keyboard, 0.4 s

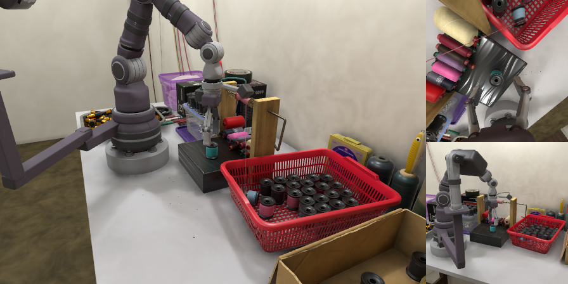R 0 272 637, 0 100 0, -29 0 -96, 62. Camera 388, 0 42 91, 100 -1 0

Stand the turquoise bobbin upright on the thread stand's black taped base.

> a22 r39 s24
